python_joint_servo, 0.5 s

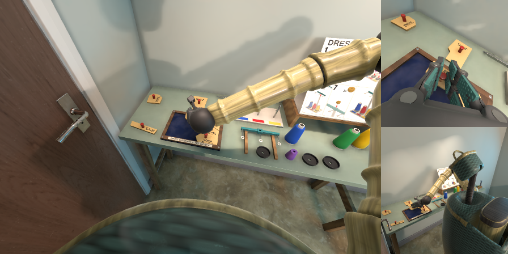R joints 113 22 59 130 34 69 113, 665 78 862, 78 23 -58, 28 -96 0, 14. Torso joints 513. Camera 128 12 1360, 66 10 -74, 15 -99 0
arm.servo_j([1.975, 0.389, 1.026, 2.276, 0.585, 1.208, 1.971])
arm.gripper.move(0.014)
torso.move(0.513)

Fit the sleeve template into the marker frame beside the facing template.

arm.servo_j([1.959, 0.389, 1.015, 2.272, 0.558, 1.202, 1.973])
arm.gripper.move(0.008)
